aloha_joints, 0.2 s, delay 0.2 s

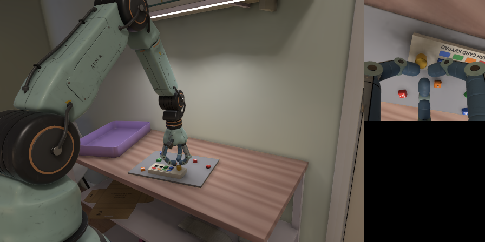R joints -10 36 104 -4 32 -73, 468 87 49, 0 -1 -100, 7 100 -1, 15, tips 0 -16 133, 12 7 132, -14 8 132. Torso joints 269. Base. Camera -174 -452 476, 75 59 -29, 60 -80 -7
[-0.179, 0.633, 1.812, -0.068, 0.554, -1.267, 0.10, 0.000, -0.016, 0.133, 0.012, 0.007, 0.132, -0.014, 0.008, 0.132, 0.269, 0.000, 0.000, 0.000]

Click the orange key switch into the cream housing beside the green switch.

[-0.247, 0.723, 1.629, -0.075, 0.652, -1.163, 0.16, 0.000, -0.020, 0.133, 0.017, 0.009, 0.133, -0.017, 0.010, 0.133, 0.269, 0.000, 0.000, 0.000]
